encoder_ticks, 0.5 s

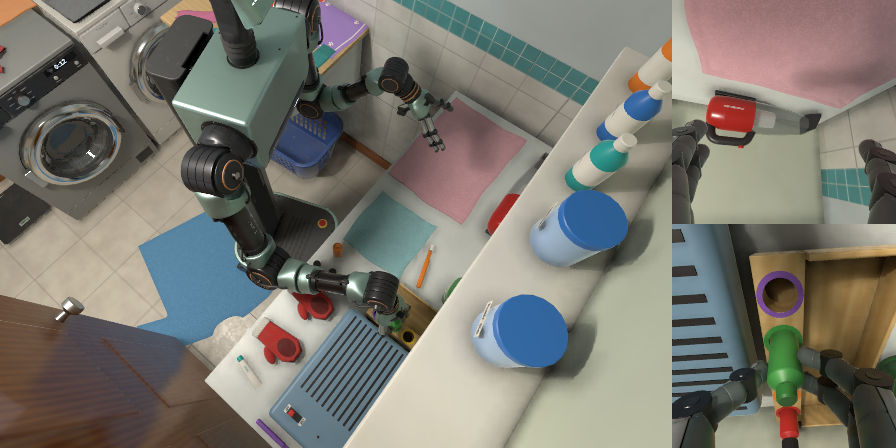R joints 17 17 101 12 -100 -68, 553 -342 941, 30 -9 -95, 34 94 2, 21, tips 0 -20 145, 12 19 147, -12 18 146. L joints -1 1 136 0 -85 -89, 520 240 1061, 76 0 -64, -1 100 0, 126, tips 0 75 145, 12 -74 147, -12 -74 147. Torso joints 782. Base. Camera 444 -526 2033, -12 35 -93, 94 33 0
2237,2240,3200,2184,914,1271,21,0,-20,145,12,19,147,-12,18,146,2038,2058,3597,2052,1078,1034,126,0,75,145,12,-74,147,-12,-74,147,782,0,0,2048

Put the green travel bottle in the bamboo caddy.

2226,2237,3190,2180,935,1270,7,0,-7,140,12,8,143,-12,8,143,2038,2057,3597,2052,1078,1034,126,0,75,145,12,-74,147,-12,-74,147,782,0,0,2048
